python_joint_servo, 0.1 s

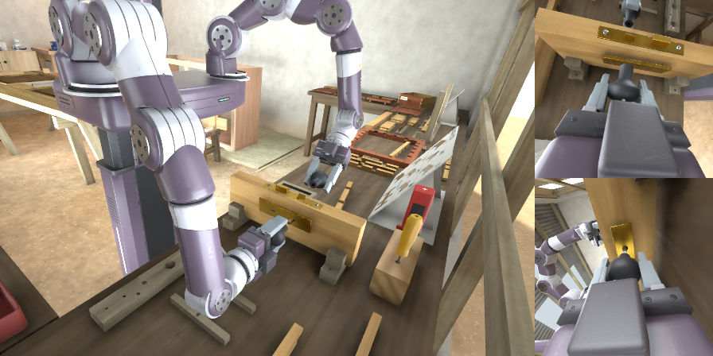R joints 9 91 40 36 -98 -92 102, 407 -21 101, 1 100 0, 1 0 -100, 49. L joints 22 52 36 79 -123 -52 15, 407 173 149, -2 -71 -70, -100 2 1, 50. Torso joints 850. Base. Camera 655 -482 504, -48 75 -45, 82 56 7
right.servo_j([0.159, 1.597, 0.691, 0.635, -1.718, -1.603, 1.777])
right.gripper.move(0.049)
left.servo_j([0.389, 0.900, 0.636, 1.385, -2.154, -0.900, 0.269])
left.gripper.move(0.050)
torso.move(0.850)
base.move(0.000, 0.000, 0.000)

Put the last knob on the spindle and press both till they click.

right.servo_j([0.158, 1.597, 0.691, 0.635, -1.717, -1.603, 1.777])
right.gripper.move(0.039)
left.servo_j([0.393, 0.998, 0.637, 1.311, -2.131, -0.883, 0.234])
left.gripper.move(0.040)
